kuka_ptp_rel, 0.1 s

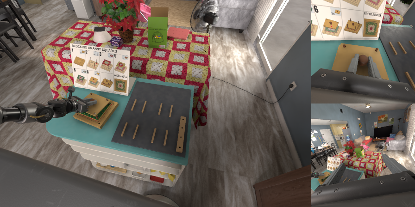R joints -1 63 50 131 -57 6 -88, 466 -423 1402, 86 50 -7, 51 -86 6, 110. L joints 39 68 -88 79 12 2 -102, 552 534 905, 78 -21 -59, -26 -97 0, 26. Torso joints 896. Base. Camera 123 21 1585, 59 17 -79, 27 -96 0

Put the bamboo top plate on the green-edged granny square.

L: PTP_REL {A1 -0.90, A2 -0.03, A3 0.21, A4 -0.19, A5 1.94, A6 0.59, A7 0.06}
L: GRIP(0.4)
